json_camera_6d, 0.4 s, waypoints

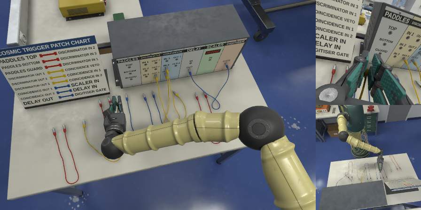R -178 -11 937, -8 -70 71, 100 -6 5, 10. Camera 989, 2 -44 -90
{"arm": {"position": [-0.178, -0.011, 0.937], "rotation": [-0.003, -0.712, -0.702, 0.997, -0.058, 0.055], "gripper": 0.010}}

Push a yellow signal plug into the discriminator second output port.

{"arm": {"position": [-0.048, -0.077, 0.964], "rotation": [-0.041, -0.709, -0.704, 0.981, -0.162, 0.105], "gripper": 0.000}}
